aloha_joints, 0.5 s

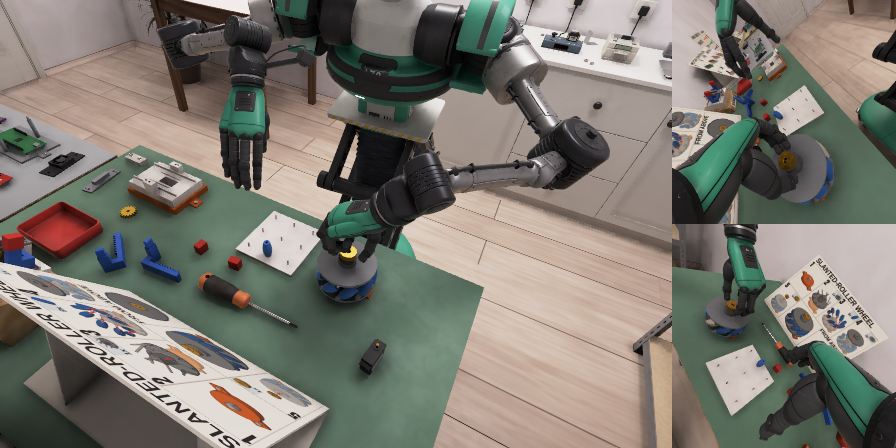R joints 73 54 -57 129 60 -82 43, 453 -102 987, 1 0 -100, 91 42 0, 96, tips 15 -12 123, 21 106 124, 4 106 125, -13 107 122, -28 104 102. L joints 72 45 -60 91 99 -76 -50, 513 119 915, 0 0 -100, -1 100 0, 35, tips 15 -22 124, 24 -72 125, 6 -72 125, -10 -41 63, -22 -40 57. Torso joints 230. Base. Camera 935 265 1408, -66 -28 -69, -42 91 4
[1.252, 0.782, -1.048, 1.593, 1.732, -1.330, -0.878, 0.37, 0.015, -0.022, 0.124, 0.024, -0.072, 0.125, 0.006, -0.072, 0.125, -0.010, -0.041, 0.063, -0.022, -0.040, 0.057, 1.271, 0.942, -0.991, 2.257, 1.048, -1.425, 0.752, 1.00, 0.015, -0.012, 0.123, 0.021, 0.106, 0.124, 0.004, 0.106, 0.125, -0.013, 0.107, 0.122, -0.028, 0.104, 0.102, 0.230, 0.000, 0.000, 0.000]

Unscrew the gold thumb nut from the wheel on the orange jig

[1.403, 0.453, -1.125, 1.124, 1.818, -1.886, -1.762, 0.22, 0.015, -0.028, 0.124, 0.024, -0.063, 0.125, 0.006, -0.063, 0.125, -0.010, -0.041, 0.066, -0.021, -0.040, 0.060, 1.270, 0.941, -0.992, 2.258, 1.047, -1.425, 0.753, 1.00, 0.015, -0.012, 0.123, 0.021, 0.106, 0.124, 0.004, 0.106, 0.125, -0.013, 0.107, 0.122, -0.028, 0.104, 0.102, 0.230, 0.000, 0.000, 0.000]
